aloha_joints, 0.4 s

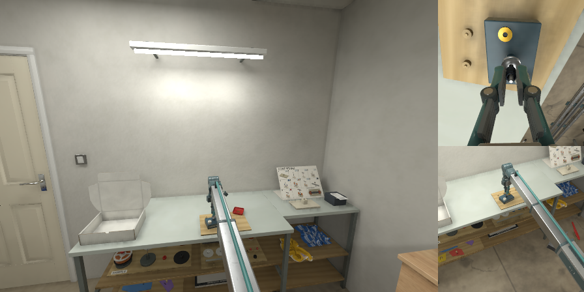R joints 7 97 283 283 0 -97 -105, 1062 -129 101, 0 0 -100, -99 -14 0, 13. Torso joints 519. Base. Camera 44 143 765, 94 -29 -18, -29 -96 0
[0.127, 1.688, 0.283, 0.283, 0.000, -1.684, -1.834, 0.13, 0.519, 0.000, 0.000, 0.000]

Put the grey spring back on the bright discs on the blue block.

[0.127, 1.679, 0.283, 0.283, 0.000, -1.676, -1.834, 0.24, 0.519, 0.000, 0.000, 0.000]
